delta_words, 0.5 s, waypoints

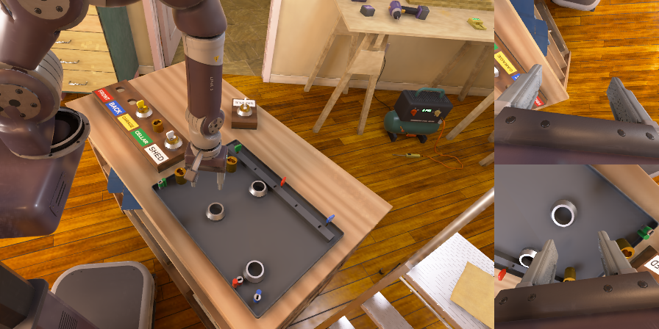R -58 627 474, 0 100 1, -100 -1 9, 59. L -600 455 640, 0 100 0, -99 0 -11, 94. Base. Camera 1555, 6 76 65, 100 -7 0

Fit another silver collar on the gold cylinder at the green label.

R right 58 up 1 near 82 cw 3 open 4 L near 1 tipaway 0
